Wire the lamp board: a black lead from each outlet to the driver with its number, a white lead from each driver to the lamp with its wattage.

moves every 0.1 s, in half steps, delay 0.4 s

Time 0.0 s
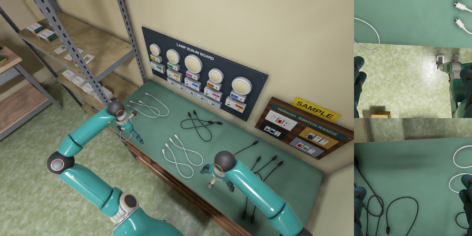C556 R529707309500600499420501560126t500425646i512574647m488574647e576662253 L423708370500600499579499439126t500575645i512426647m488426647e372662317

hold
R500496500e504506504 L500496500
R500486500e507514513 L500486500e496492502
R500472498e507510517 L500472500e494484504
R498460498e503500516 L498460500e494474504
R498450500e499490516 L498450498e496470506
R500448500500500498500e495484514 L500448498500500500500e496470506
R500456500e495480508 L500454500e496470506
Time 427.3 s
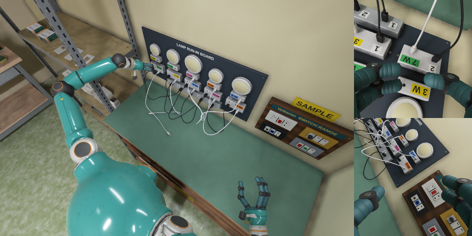C556 R559690302501492600554416493079t500452646i512547647m488548647e537630210 L440681471545572553413524543026t500522630i512479631m488479631e352644396

L491502481498504500500
L485504459498510502500
L490510447498518504500
L502516444498528504500
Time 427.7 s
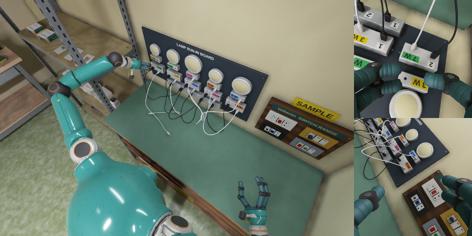C556 R559690302501492600554416493079t500452646i512547647m488548647e537630210 L439679470545572553413524543026t500522630i512479631m488479631e352644396

L514522445496534506500
L522526445496536506500
L528530444496536506500
L530532446498536506500
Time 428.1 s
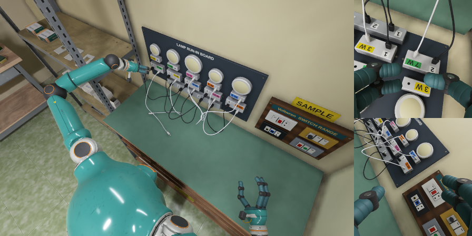C556 R559690302501492600554416493079t500452646i512547647m488548647e537630210 L438681460549574547417523551026t500522630i512479631m488479631e346644391

L534534448498536506500
L535536450498536506500
L533538450498536506500
L533540452500536506500e521498513
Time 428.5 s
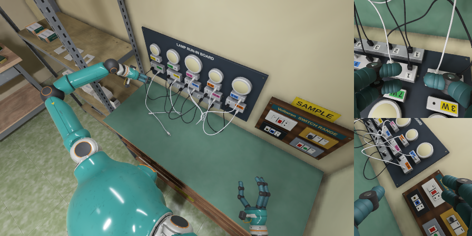C556 R559690302501492600554416493079t500452646i512547647m488548647e537630210 L443687448556577530433521571026t500522630i512479631m488479631e345645391

L533542452500536504500
L531540452500536504500
L529544454500536504500
L527546456500536502500
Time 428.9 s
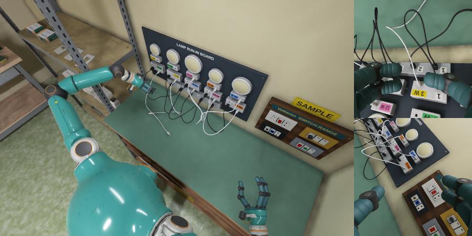C556 R559690302501492600554416493079t500452646i512547647m488548647e537630210 L450695436559580513454520587026t500522630i512479631m488479631e349645395

L525548456500536502500
L523548455500536502500
L521550455500538502500
L519552457500538500500
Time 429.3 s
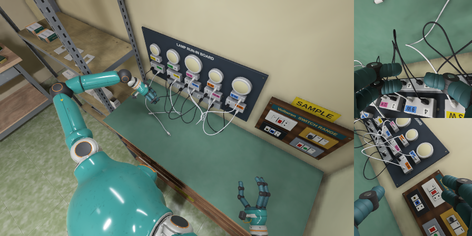C556 R559690302501492600554416493079t500452646i512547647m488548647e537630210 L457705425558581497479519596026t500522630i512479631m488479631e354648398

L515552459500536500500
L511552461498536500500
L509552462498536500500e531524516
L506554464498536498500e535526516
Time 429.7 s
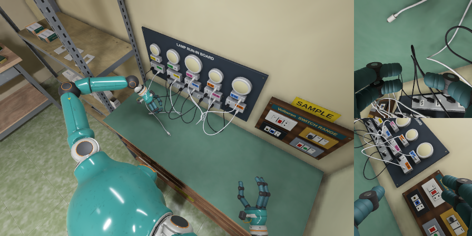C556 R559690302501492600554416493079t500452646i512547647m488548647e537630210 L461716414554582480507519598026t500522630i512479631m488479631e361652403

L504554470498536498500
L500554474498534500500
L499546480498528500500
L499538488500522500500
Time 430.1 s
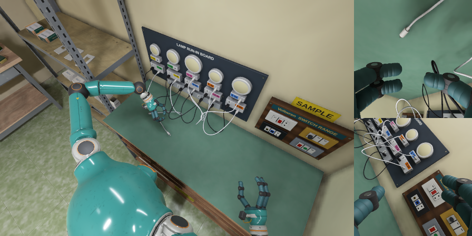C556 R559690302501492600554416493079t500452646i512547647m488548647e537630210 L464727405547581465534520592026t500522630i512479631m488479631e368658407

L498522496500512500500
L500508498500504500500
L500500500
hold
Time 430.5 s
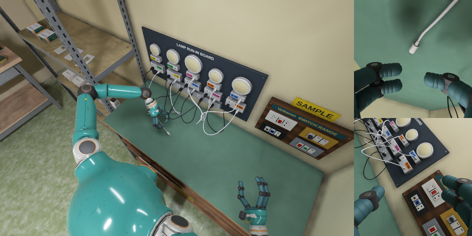C556 R559690302501492600554416493079t500452646i512547647m488548647e537630210 L463738400538580454555521581026t500522630i512479631m488479631e374665409

L502500498t500499500
L511512491500496500500i500501500m500501500
L517526481500492500500t500497500i500504500m500503500
L518536477500492500500t500497499i500502499m500502499
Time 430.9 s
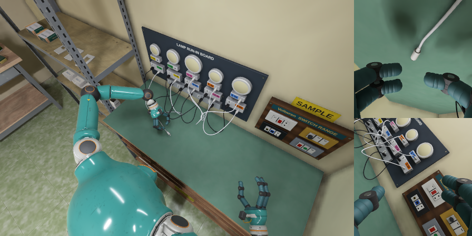C556 R559690302501492600554416493079t500452646i512547647m488548647e537630210 L463740399537580452558521579026t500522630i512479631m488479631e374666409

L515538483500492500500t500497500i500503500m500503500e516512503
L511532489t500499499i500502499m500502499
L506526494t500495497i500505498m500505498
L500520498500498500500t500500499i500501500m500501500
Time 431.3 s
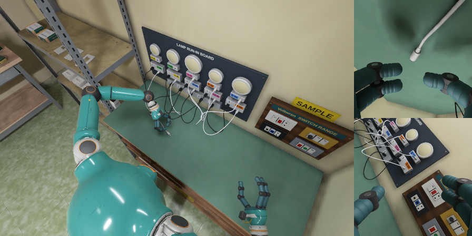C556 R559690302501492600554416493079t500452646i512547647m488548647e537630210 L466744397538580454555521581023t500520630i512481631m488481630e376668410

L500514500t500497499i500503499m500503499
Lt500502502i500499501m500498501
hold
hold
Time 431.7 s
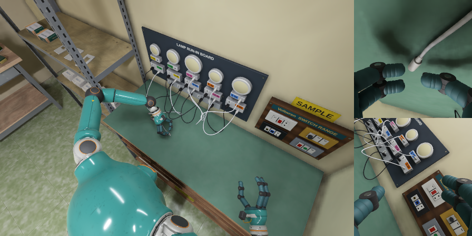C556 R559690302501492600554416493079t500452646i512547647m488548647e537630210 L468751394539580455553521582015t500517628i512484629m488484629e378671410

L500506500i500499501m500499501
L500512500t500495501i500503501m500503501
Lt500495500i500504500m500504500
Lt500495500i500505500m500505500
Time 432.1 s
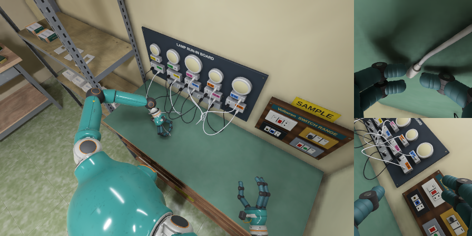C556 R559690302501492600554416493079t500452646i512547647m488548647e537630210 L468752394540580455552521583017t500518629i512484630m488483630e378671410

Lt500496500i500505500m500505500
Li500505500m500505500
L502504502t500497500i500505500m500505500
Lt500496500i500505500m500505500
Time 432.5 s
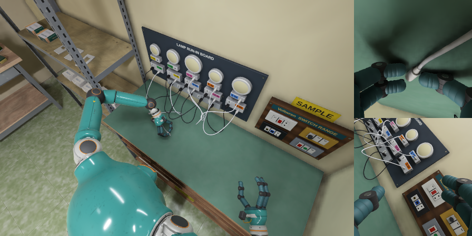C556 R559690301501492600554416493079t500452646i512547647m488548647e537630210 L468753394540580455552521583012t500514630i512484630m488486630e378672410

Li500505500m500505500
Lt500500498i500502499m500501499
Lt500495495i500506497m500504497
Lt500491492i500510495m500506495
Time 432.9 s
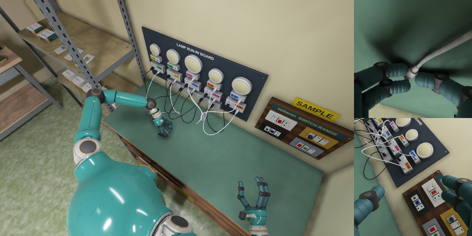C556 R559690301501492600554416493079t500452646i512547647m488548647e537630210 L468753394540580455552521583005t500510630i512486631m488491631e378672410

Lt500489493i500512494m500507495
Li500513494m500506497
Li500514494
Li500514494
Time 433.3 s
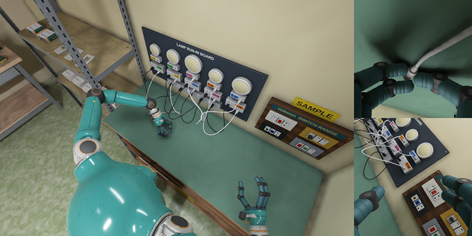C556 R559690302501492600554416493079t500452646i512547647m488548647e537630210 L468753394540580455552521583001t500509628i512485630m488495629e379672410

Lt500491494
Li500514494m500504498
hold
hold
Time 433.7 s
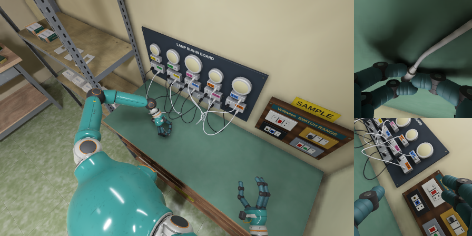C556 R559690301501492600554416493079t500452646i512547647m488548647e537630210 L468753394540580455552521583000t500507628i512486630m488499627e379672410

L500492502
L500480504500498500500
L499466508498492500500t500491495
L497456514494484502500t500494496i500511495m500502499e484472497
L495448522490476503500e478466495
L496440530488470503500t500493496
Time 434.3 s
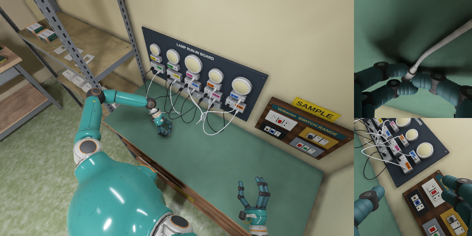C556 R559690302501492600554416493079t500452646i512547647m488548647e537630210 L468751395540580455551521583000t500507628i512486630m488499627e378671410

L496438536488468503500
L493444538488466505500
L493446540488466505500
L495446542488468503500
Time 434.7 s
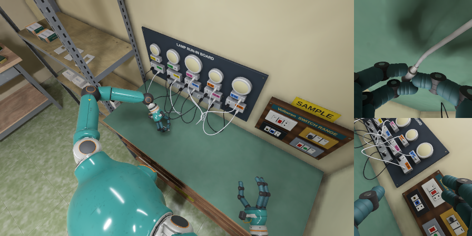C556 R559689302501492600554416493079t500452646i512547647m488548647e537630210 L467740399546578457536527589000t500507629i512487631m488499628e373665409

L495448542486466503500e483474491
L495450542486466503500e487472491
L497452542488466503500
L497454542488466505500
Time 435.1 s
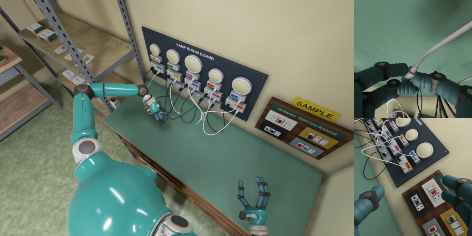C556 R559690302501492600554416493079t500452646i512547647m488548647e537630210 L466727408553576463511537592000t500507629i512487631m488499628e368659407

L497452540488468505500
L497454540488468503500
L499458540488466503500
L501458540488466503500
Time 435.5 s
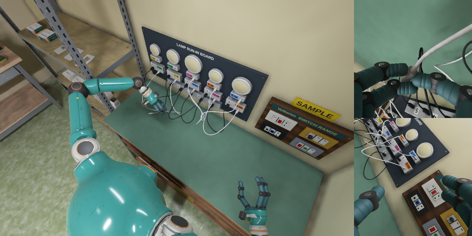C556 R559690302501492600554416493079t500452646i512547647m488548647e537630210 L466716418560575470486546588000t500507629i512487631m488499628e365654405

L501460540488466503500i500512494
L501460538490466503500
L503464538490466505500
L506464536488466503500e510480497
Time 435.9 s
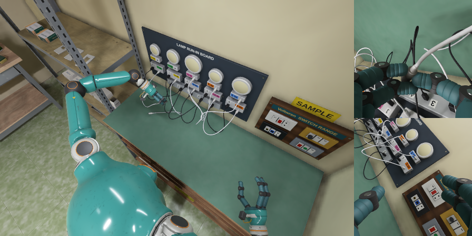C556 R559690302501492600554416493079t500452646i512547647m488548647e537630210 L466707427564574479464553576000t500507629i512487631m488499628e363651404

L508466537488466503500e514478499
L508468535490466505500
L510472533490466505500
L514472533490466503500
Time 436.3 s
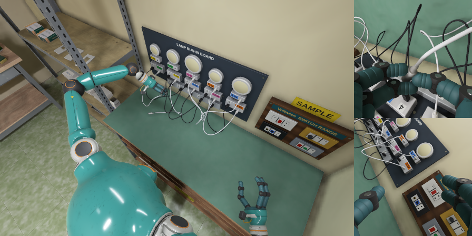C556 R559689302501492600554416493079t500452646i512547647m488548647e537630210 L467698436565575489444558559000t500508629i512487631m488499628e364647403

L518478533490466503500
L520482533490468505500
L522488532492472505500
L520492527494478504500t500494497i500512493
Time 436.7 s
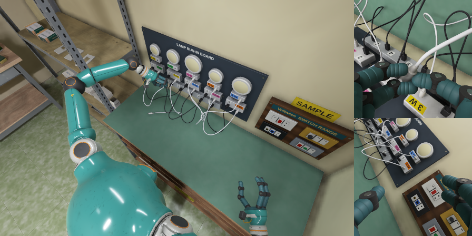C556 R559690302501492600554416493079t500452646i512547647m488548647e538630210 L469692444564577500429559538000t500508629i512487631m488499628e368644403

L513496517
hold
hold
hold
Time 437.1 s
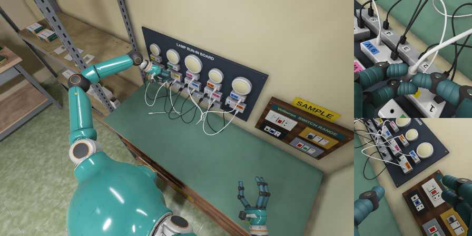C556 R559690302501492600554416493079t500452646i512547647m488548647e537630210 L474689451560579508421559518000t500508629i512487631m488499628e375641405

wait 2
L503492516500496498500e510492499
L508484533502494498500
L511482539
L514484537502496500500
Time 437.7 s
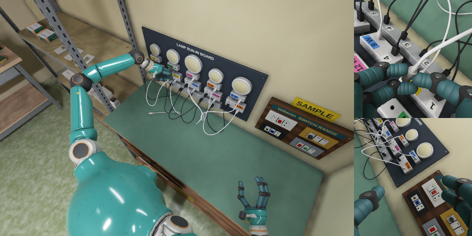C556 R559690302501492600554416493079t500452646i512547647m488548647e537630210 L474689451560579508421559517000t500508629i512487631m488499628e376642405

L514492529
L512494523500498498500
L509498517500498498500
L507498513
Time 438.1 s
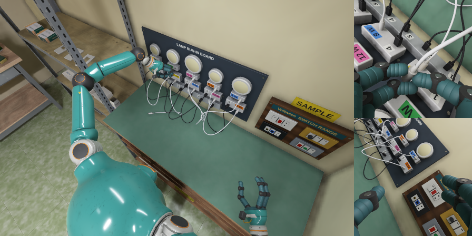C556 R559690302501492600554416493079t500452646i512547647m488548647e537630210 L476686458561579511421559515000t500508629i512487631m488499628e382641406

hold
L502500502
hold
hold
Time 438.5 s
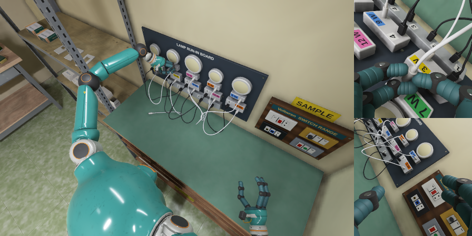C556 R559690302501492600554416493079t500452646i512547647m488548647e537630210 L478685463561578512421560514000t500508629i512487631m488499628e386642406

hold
L502500502
L504498502
L504498504
L504500506
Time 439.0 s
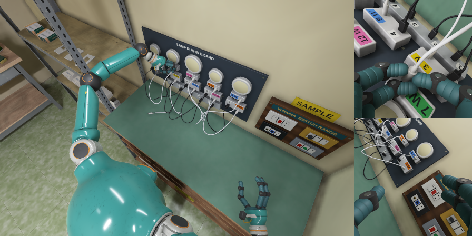C556 R559690302501492600554416493079t500452646i512547647m488548647e537630210 L479685463561578512421560514000t500508629i512487631m488499628e387642407

L504502506
L506500506500498500500
L504498504506494496500
L502498506513492493500i500513492
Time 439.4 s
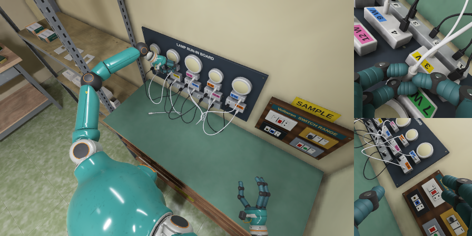C556 R559690302501492600554416493079t500452646i512547647m488548647e537630210 L480684464561578512421560514000t500508629i512487631m488499628e388643407

L502496506517490491500t500492496i500514491m500503498
L501494508517488491500t500491495i500515490m500504497
L501496510517490491500t500490494m500505497
L503496510515490491500e484488493
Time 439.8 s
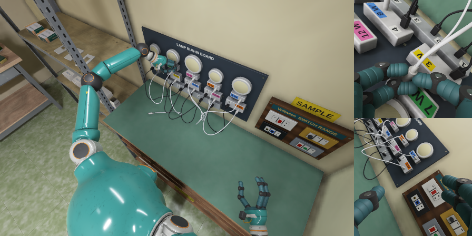C556 R559690301501492600554416493079t500452646i512547647m488548647e537630210 L480685465562576518422561514000t500508629i512487631m488499628e387642407

L501496510509492493500e490490495
Le496494496
L501496508502500498500
hold
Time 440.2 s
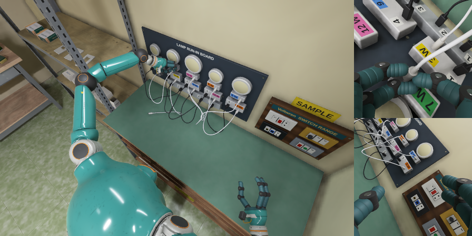C556 R559690301501492600554416493079t500452646i512547647m488548647e537630210 L481684466565570531424564515000t500508629i512487631m488500628e381640405

hold
hold
hold
hold
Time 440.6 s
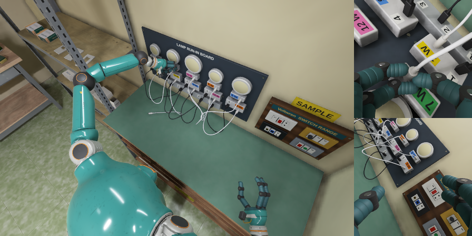C556 R559690301501492600554416493079t500452646i512547647m488548647e537630210 L481684466566568532425564516000t500508629i512487631m488500628e381640405

hold
L501496508
L503498510
L503498510
L503498512
L505498512
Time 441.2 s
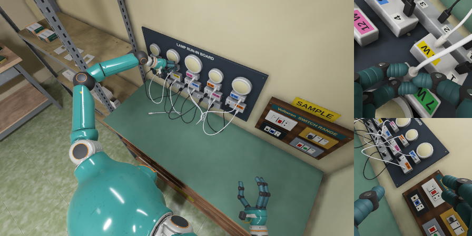C556 R559690301501492600554416493079t500452646i512547647m488548647e537630210 L481684466566568532425564516000t500508629i512487631m488500628e381640405

L505498514
hold
L505498514t500488491i500513493
hold
hold
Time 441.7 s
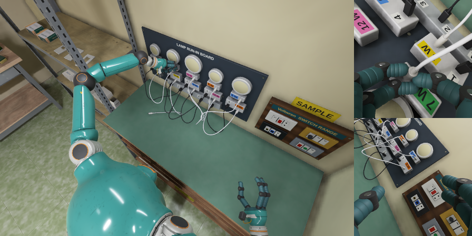C556 R559689301501492600554416493079t500452646i512547647m488548647e537630210 L481684467566568532425564516000t500508629i512487631m488500628e382640405

hold
hold
L507498517
L507498519
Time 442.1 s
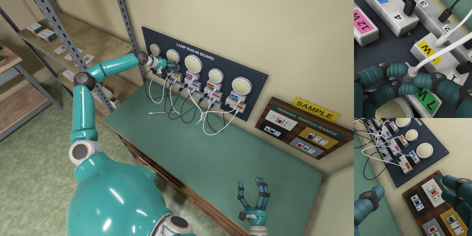C556 R559689301501492600554416493079t500452646i512547647m488548647e537630210 L481684467566568532425564517000t500508629i512487631m488501627e382640405

L507498519
L507498517
L501498508
L496500498t500491494i500510495m500502498
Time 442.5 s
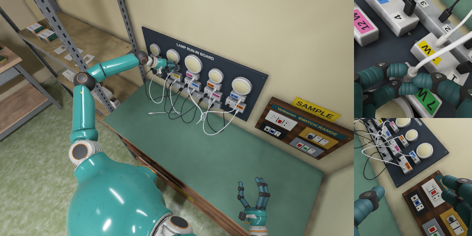C556 R559689301501492600554416493079t500452646i512547647m488548647e537630210 L481684467566568532425564517000t500508629i512487631m488501627e382640405

L496500496t500497498i500504498m500501499
L498500496t500501500i500499500m500499500
Lt500503500i500498500m500498500
Lt500504500i500497500m500497500
Lt500505500i500496499m500496500
